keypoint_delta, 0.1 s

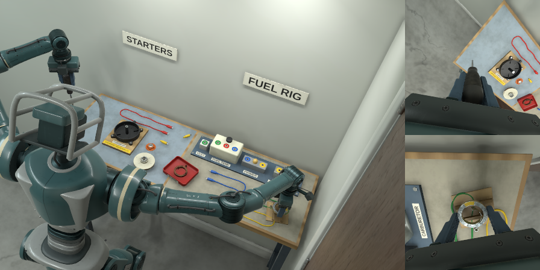R 429 1350 880, 1 100 -1, -17 0 -99, 59. L -455 1108 1268, 1 100 -1, 100 -1 8, 29. Base. Camera 1387, 6 73 68, 100 -9 0

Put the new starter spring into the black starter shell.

R470483516501500494499500506 L500500500471500497528499502 B500500500
